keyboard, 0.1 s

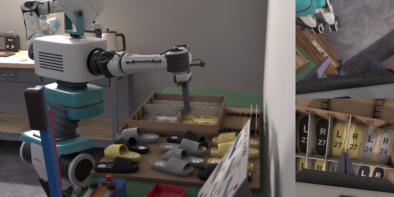R 173 556 1924, 11 99 -3, -24 -1 -97, 2. L -314 376 2386, 0 100 0, -75 0 66, 128. Base. Camera 626, 0 26 97, 100 1 0

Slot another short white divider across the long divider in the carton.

R> f7 x2
